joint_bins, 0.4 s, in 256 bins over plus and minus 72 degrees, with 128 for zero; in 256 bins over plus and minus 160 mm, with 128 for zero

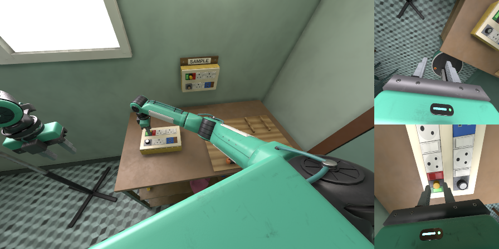R joints 56 6 -58 66 48 -98 152, 675 -15 96, 0 0 -100, -97 26 0, 32. L joints 89 59 -81 119 93 -97 60, 497 279 316, 0 1 -100, -1 -100 -1, 48. Torso joints 704. Base. Head -24 49. Camera 128 -30 712, 60 -27 -75, -41 -91 0

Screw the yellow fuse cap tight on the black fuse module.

129 136 134 149 133 113 135 129 128 128 128 128 128 128 128 112 129 128 128 128 128 128
